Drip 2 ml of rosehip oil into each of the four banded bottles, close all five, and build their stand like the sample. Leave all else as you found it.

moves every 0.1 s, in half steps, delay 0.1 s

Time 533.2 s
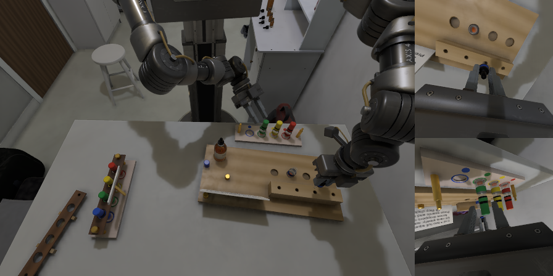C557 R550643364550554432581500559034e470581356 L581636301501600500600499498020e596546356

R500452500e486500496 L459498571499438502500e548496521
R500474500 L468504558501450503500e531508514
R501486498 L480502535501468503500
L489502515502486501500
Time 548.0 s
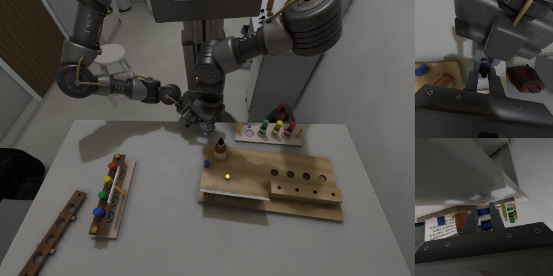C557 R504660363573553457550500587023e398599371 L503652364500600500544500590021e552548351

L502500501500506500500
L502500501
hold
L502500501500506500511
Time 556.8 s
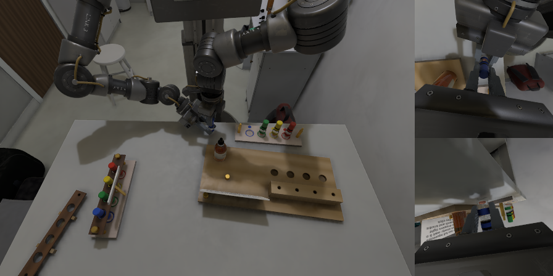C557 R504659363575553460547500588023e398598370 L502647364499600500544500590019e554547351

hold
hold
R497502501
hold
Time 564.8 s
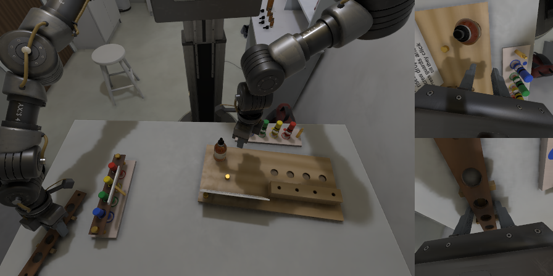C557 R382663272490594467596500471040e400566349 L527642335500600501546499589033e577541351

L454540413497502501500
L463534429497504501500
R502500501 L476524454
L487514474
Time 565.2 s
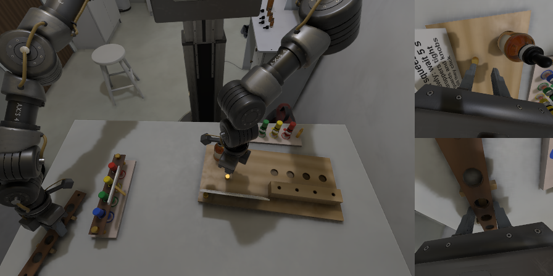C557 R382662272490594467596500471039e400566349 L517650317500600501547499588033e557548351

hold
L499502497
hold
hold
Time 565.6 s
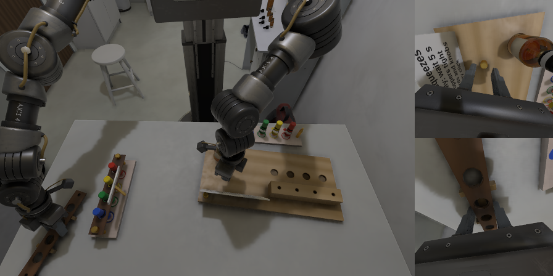C557 R382663272490594467596500471039e400566349 L516651313500600500548500588033e553550351

hold
hold
hold
R499498502
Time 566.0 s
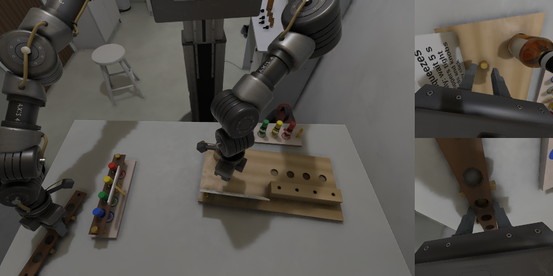C557 R382663272490594467596500471039e400566349 L515652313500600500548500588033e553550351

hold
hold
hold
L502508501
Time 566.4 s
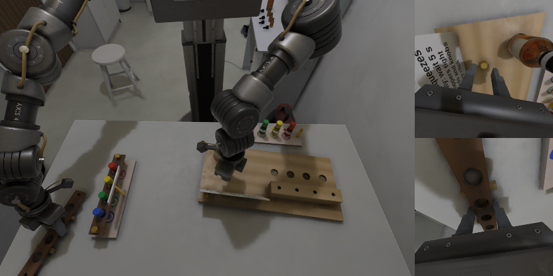C557 R382662272490594467596500471039e400566349 L515652313500600500548500588033e553550351

L503520502
L502532501
L500538500
L500530500
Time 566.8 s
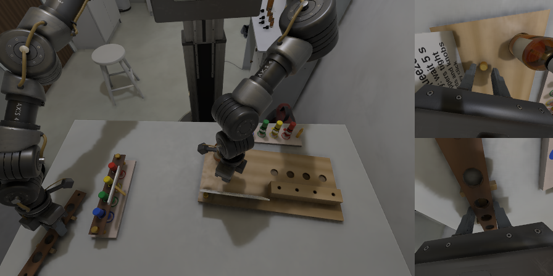C557 R382662272490594467596500471039e400566349 L516655314500600500548500588033e552553352

L501520503
hold
hold
hold
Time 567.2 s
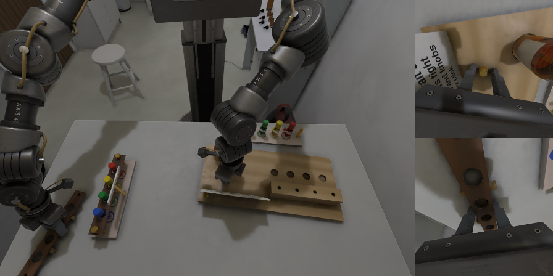C557 R382662272490594467596500471039e400566349 L516660314500600500548500588033e550557353

L500500500500500500467
hold
L500500500
hold
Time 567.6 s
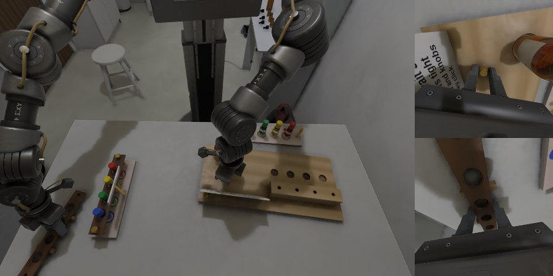C557 R382662272490594467596500471039e400566349 L516660314500600500548500588017e550557353

hold
hold
hold
hold
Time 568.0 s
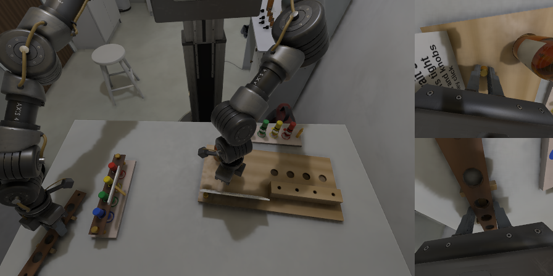C557 R382662272490594467596500471039e400566349 L516660314500600500548500588016e550557353

R502490501 L500492500500496500500
R502480501 L501480498500490500500
R507462504500498500500 L502462497500472500500
R516446509500496500500 L506446494500452500500
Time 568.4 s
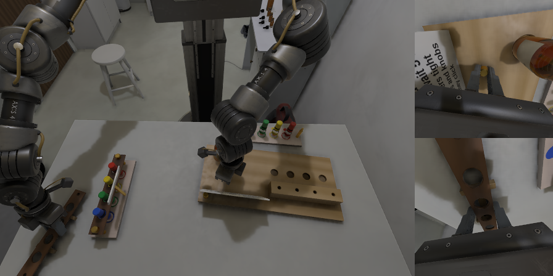C557 R382661272490594467596500471039e398564349 L516658313500600500545500589016e551556353

R536432521500490500500e440426511 L507432492500428500500
R556422535500484500500e437418516 L509424489500406500500
R578420548501476498500e443420522 L507420488500394500500
R594420557503472499500 L508422486500392500500e510450492
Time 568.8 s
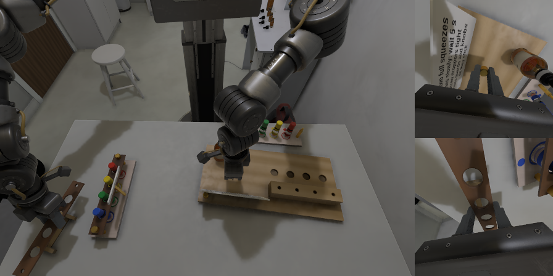C557 R389647276492594466597500478039e385549352 L517645312500600500495500600016e556549351

R601422561503470499500 L508422486500392500500e505434491
R604426561501470498500 L510422487500392500500e508434498
R604438561501470498500 L509422489502392501500e506440501
R603450562502470501500 L510422487502390501500e501438503
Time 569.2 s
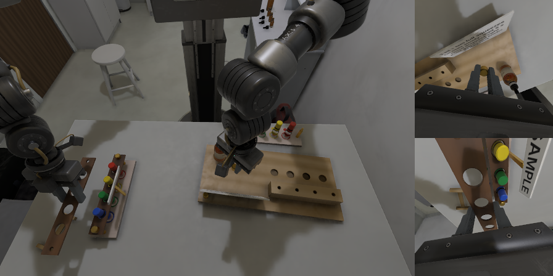C557 R410630289500594465600500499039e378535356 L519628309500600500425500566016e559537350

R601470561502470501500 L508434486500394500500e495442504
R604486561501470498500 L508446486500402500500e495454504
R604496561501470498500 L505466491501424498500e494476503
R605498562501468498500 L504480493501444498500e496486502
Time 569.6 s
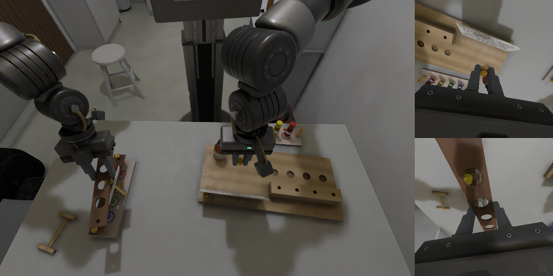C557 R432623302507594466598500521039e380530354 L521613306500600500400500494016e559526350

R603500562502470501500 L502494497500468500500
R603500562502470501500
R601500561500470500500 L503500499500498500500
R603500562501470498500e567498469
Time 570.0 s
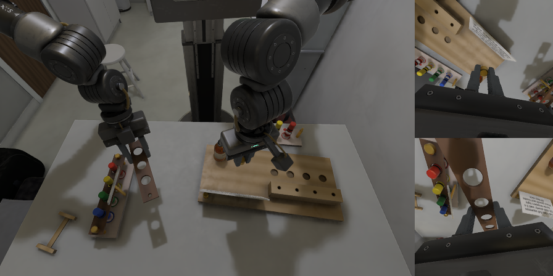C557 R454623315514594469591500542039e390529348 L521611305500600500405500467016e558524351

R601500564501470498500 L499500502
R600500563500470500500
R598500562500470500500
R595500560500472500500e589498478
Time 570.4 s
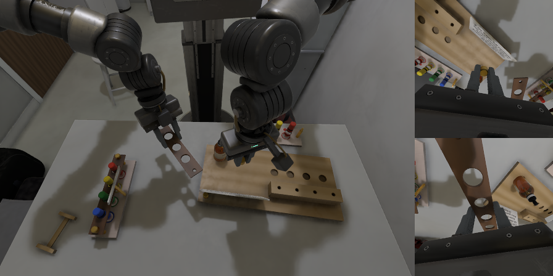C557 R475623329521594473579500562039e406530342 L521611305500600500406500467016e558524351

R580500549500476500500
R561500538500482500500
R535498523501490498500
R516498512501494498500
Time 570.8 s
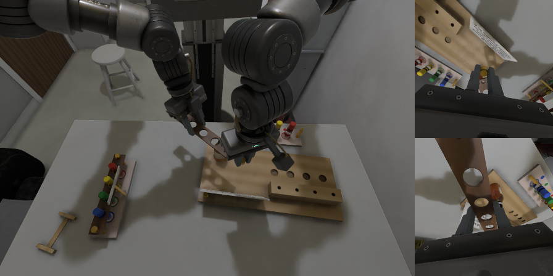C557 R493623340525594477567501575039e423530338 L521611305500600500406500467016e558524351

R505500503 L498500499500498500500
hold
hold
hold
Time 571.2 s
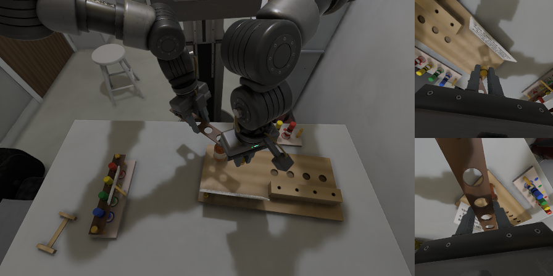C557 R495623341526594478565500576039e425530338 L521611305500600500406500466016e558524351

B500500501
B500500507
B500500519
B500500533
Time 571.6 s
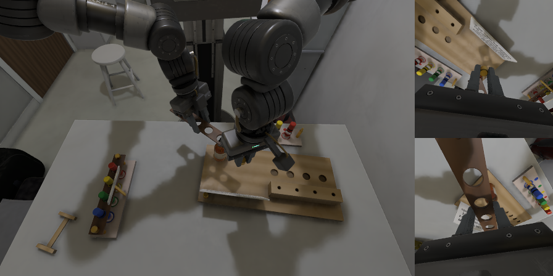C557 R496623341526594478564500577039e425530338 L522611305500600500406500466016e559524351

L506500501 B500500545
R506500501 B500500556
L505498503 B500500565
L503498502 B500500570
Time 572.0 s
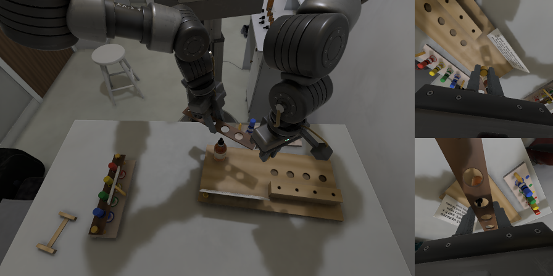C557 R510623342529594482554500584039e441530329 L541611309500600500411500454016e572524360

B500500573
B500500576
R502498501 B500500573
B500500570
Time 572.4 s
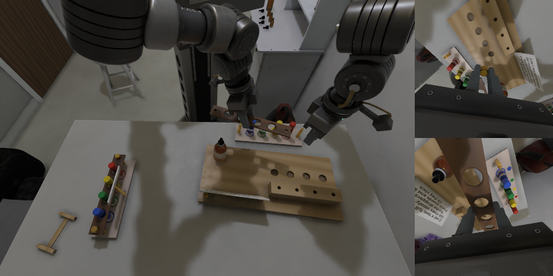C557 R535623347532594489534500594039e470530320 L573611323500600500423500436016e591524379

B500500562
B500500553
R496500500 B500500542
L497498498 B500500530
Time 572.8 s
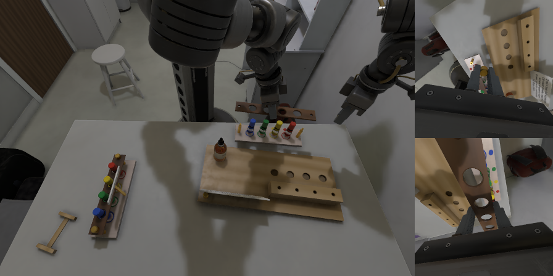C557 R556623357534594495516500599039e497530318 L597611340500600500437500422016e605524398

L497500498 B500500517
R497500498 L495500497
hold
hold
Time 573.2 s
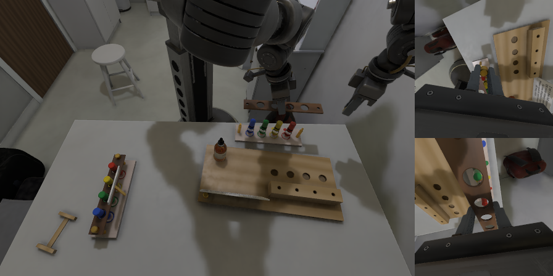C557 R561623360534594497510500600039e505530318 L603611346500600500442500419016e607524404

hold
hold
R500508500
R498520499
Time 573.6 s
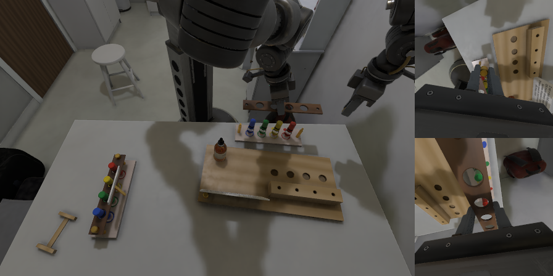C557 R561623360534594497510500600039e505530318 L603611345500600500442500419016e607524404

R496538500498502499500
R494552499
R494558499
R497554498
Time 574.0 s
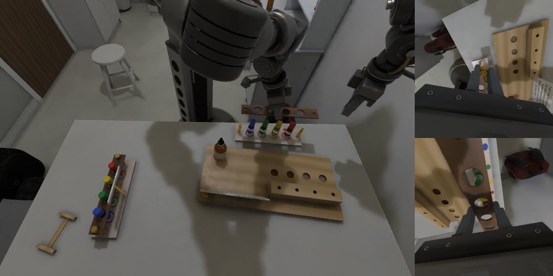C557 R560630360534594496510500599039e505537317 L603611345500600500442500419016e607524404

R497540498
R497524501
Re502504501
R499502502
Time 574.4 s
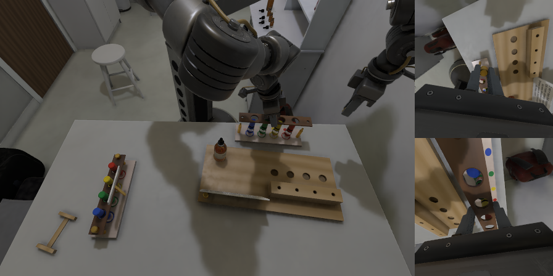C557 R559639359534594496511500599039e504545317 L603611345500600500442500419016e607524404

hold
hold
R500504500502502501500
R499512502
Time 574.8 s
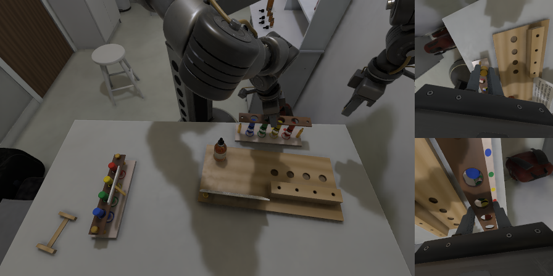C557 R559640360534594496511500599039e504545317 L603611345500600500442500419016e607524404

R499520502
R499526502
R500530500
R498530499
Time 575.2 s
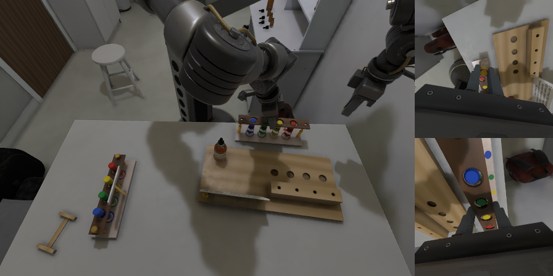C557 R559644360534594496511500599039e504549318 L603611345500600500442500419016e607524404

R498526499
R500522500e501512503
R500518500
R500514500
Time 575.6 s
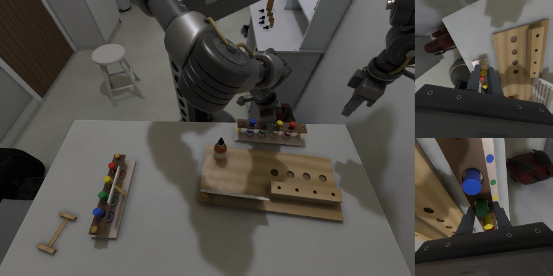C557 R559650360534594496511500599039e503553318 L603611345500600500442500419016e607524404

R499510502
R499506502
hold
hold
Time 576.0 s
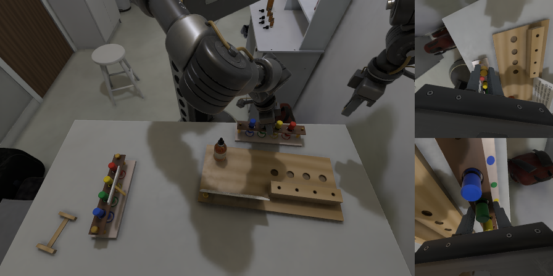C557 R559652360534594496511500599039e503555318 L603611345500600500442500419016e607524404

R500502500500500500511
hold
hold
hold
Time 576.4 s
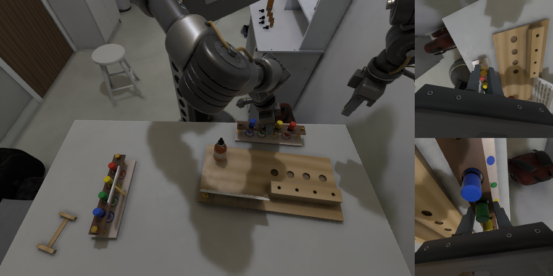C557 R559652360534594496511500599046e503555318 L603611345500600500442500419016e607524404

R500498500 L497500501
R500490500 L490508508
R500480500 L478518517
R498464499 L460536532
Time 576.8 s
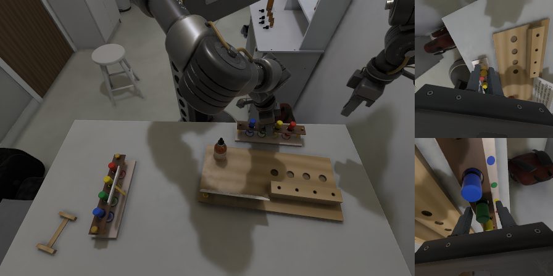C557 R559652360534594496511500599050e503555318 L602612346500600500442500419016e608524404

R496448495500496500500 L447552543499502502500
R485434482500488500500 L445566542
R469432466499478497500e441436466 L454572535500502500500
R452442444500466496500 L469576521
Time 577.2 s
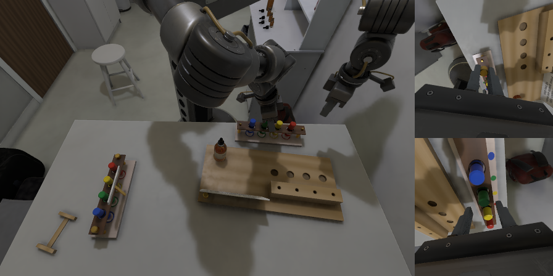C557 R558641358534594498507500600050e500547316 L592622354500600500441500419016e613531407

R438458429500456496500 L485574510
R429476419501450494500 L496560502
R427490418503448495500 L498544499
R426496417503446495500e382488489 L500524500
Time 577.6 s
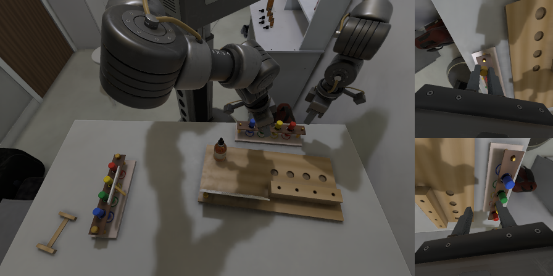C557 R545632344537593509477500597050e474538307 L588637357500600500441500420016e612541406

R426498417503446495500e403484496 L501512503
R426500417503446495500e426484500 L502502501
R426500417503448495500e450486506
R424500416503448495500e463494504
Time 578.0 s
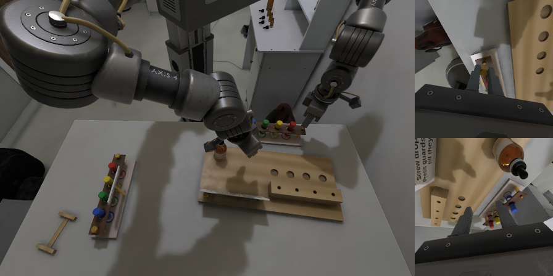C557 R529631326534591525441499581050e453536306 L588641357500600500441500420016e611544406

R422500415505446496480e486500504
R421502417504446498500e508500498
R423500418504446498500e531504499
R427500423505448499500e553514496
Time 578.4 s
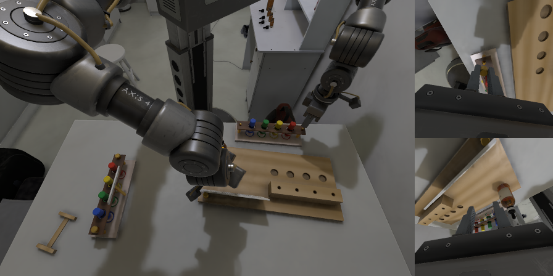C557 R512631307524589539415500552031e448535306 L588641357500600500441500420016e611544406

R431506427504452500500e573520494
R446518443503462499500e576528501
R462532459502474501500e572534503
R480544479501484503500
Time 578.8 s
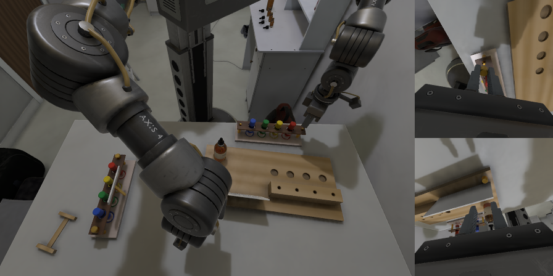C557 R498632292511587549402501522030e461539306 L588641357500600500441500420016e611544406

R495548493
R498538499
R499524502e510528503
R499510502
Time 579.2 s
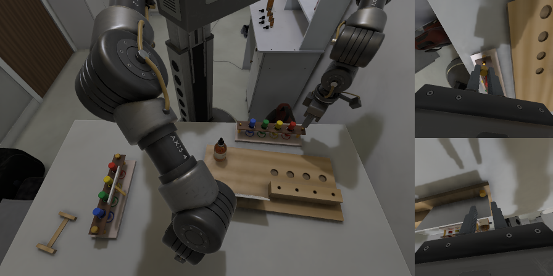C557 R495641289507586550401500515030e470546307 L588641357500600500441500420016e611544406

hold
hold
hold
L501508498
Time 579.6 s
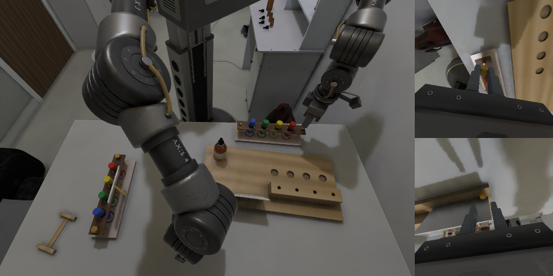C557 R495643289507587549401499515030e470548307 L588641357500600500441500420016e611544406

R500500500 L503516499
L502526501
L500532500
L500532500
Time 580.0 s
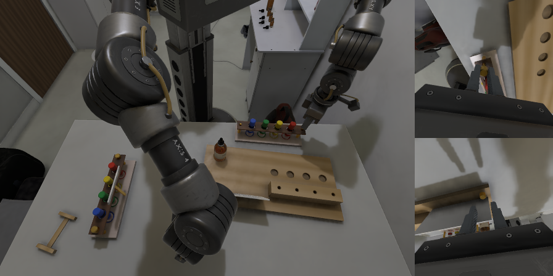C557 R495643289507587549401499515030e470548307 L589644356500600500441500420016e610546406

L500528500
L500524500
L500524500
L500528500
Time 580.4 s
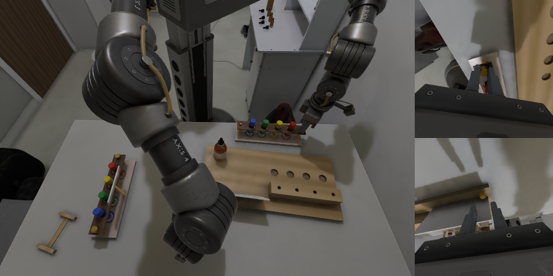C557 R495643289507587549401500515030e470548307 L589649356500600500441500420016e609550405

L500530500
hold
hold
L499522502
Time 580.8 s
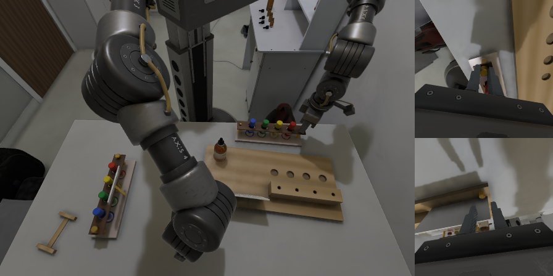C557 R495642289507587549401500515030e470548307 L589649356500600500441500420016e609550405

L499514502
L499506502
L500498500
L500496500
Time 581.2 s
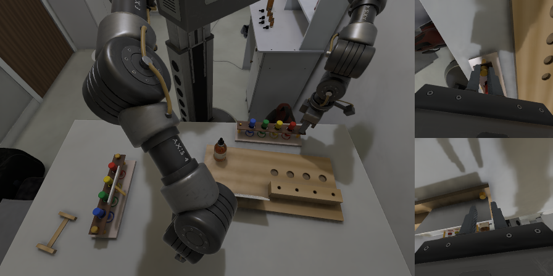C557 R495643289507587549401499515030e470548307 L589649356500600500441500420016e609550405

hold
hold
L500496500500500500511
hold
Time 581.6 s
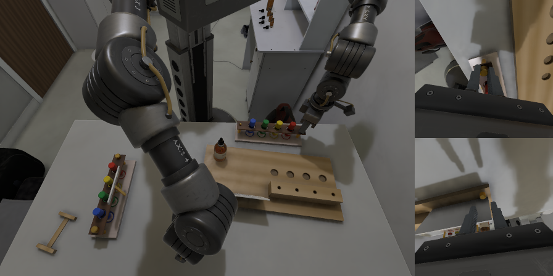C557 R495643289507587549401499515030e470548307 L589649356500600500441500420016e609550405

hold
hold
hold
hold
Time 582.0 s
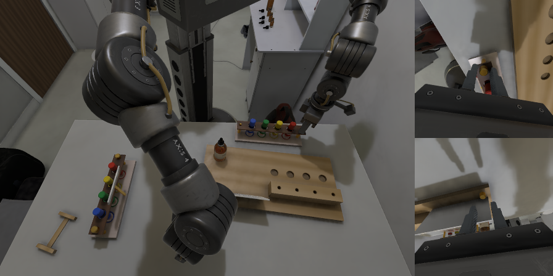C557 R495643289507587549401499515030e470548307 L589648356500600500441500420027e609549405

R502504501 L502496501
R503512506 L503488499
R505522512 L512474488
R505534519 L525456473
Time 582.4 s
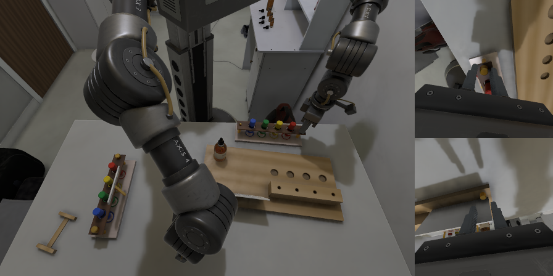C557 R495644289507587549401499515030e470549307 L589647356500600500441500420027e610548406

R506538522 L535440460
R503538523 L541428454
R502532517499500497500 L535422460
R501524514 L523422476e491444492
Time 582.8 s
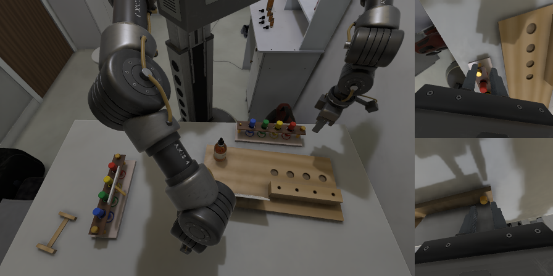C557 R496651294507587550401499515030e469554308 L596635348500600500441500420027e607541403

R502520513 L512426488
R502520513 L506434497
R503516511 L502450501
R502512508 L500468500
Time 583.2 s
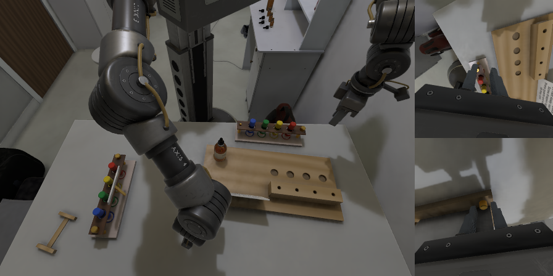C557 R497657296508587549401500515030e467557308 L599619345500600500441500420027e606530403

R501510505 L500482500
hold
hold
R500500500500500500470
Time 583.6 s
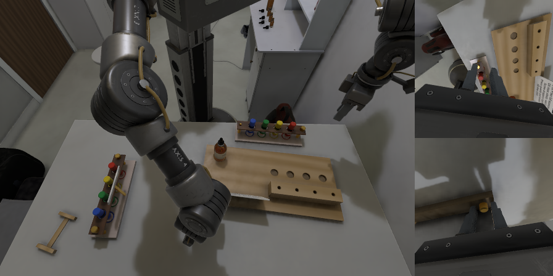C557 R497659298508587549401500515030e467558308 L599615345500600500441500420027e606527403

hold
hold
hold
hold
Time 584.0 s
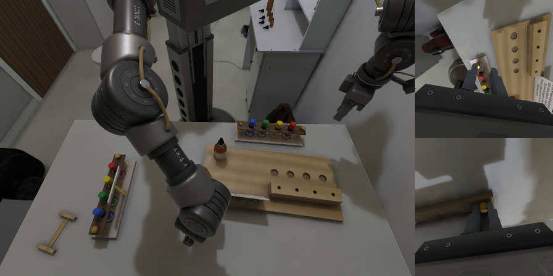C557 R497659298508587549401500515016e467558308 L599615345500600500441500420027e606527403

hold
hold
hold
R499492495
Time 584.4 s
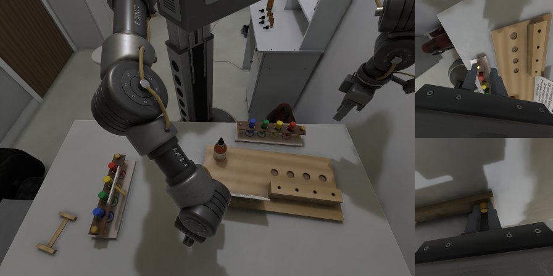C557 R497659298508587549401500515016e467558308 L599615345500600500441500420027e606527403

R498482487
R497470477
R495460469
R495452465
